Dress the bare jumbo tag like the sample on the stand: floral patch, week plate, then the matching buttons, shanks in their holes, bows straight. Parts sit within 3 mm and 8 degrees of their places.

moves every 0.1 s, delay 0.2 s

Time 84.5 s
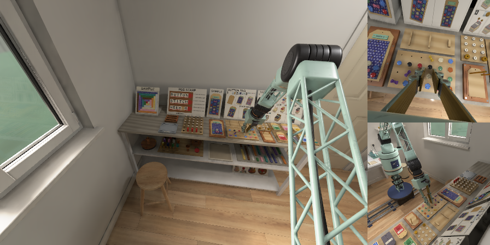C536 R634688485505592539599501486025e602527372

hold
R500504500
R500507500
R500508500
R500506500
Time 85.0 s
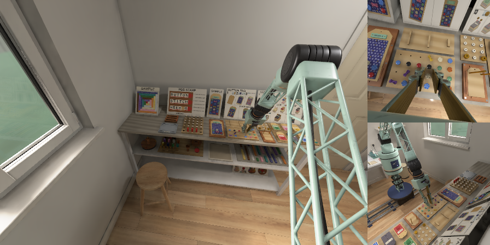C536 R635689485505592539599500486025e602528372

R500504500
R500503500
hold
R500500500500500500492
hold
hold
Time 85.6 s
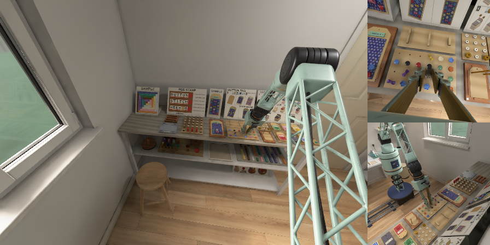C536 R635691485505592539599500486025e603530373

hold
hold
R500501500500500500496
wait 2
R499497500
R499493500
R499490500
R498490501
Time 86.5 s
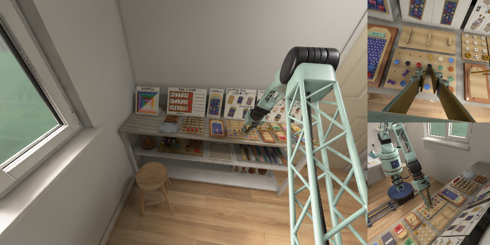C536 R634691485505592539599500486020e603530373

R493491502
R486493504
R474496507
R464498509
R456499511
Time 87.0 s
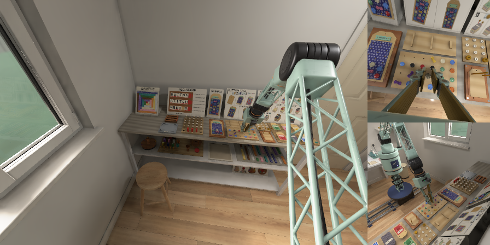C536 R631686486505592539599501486020e600526372

R452499513
R450500513
R450500513
R450500513
R450501513
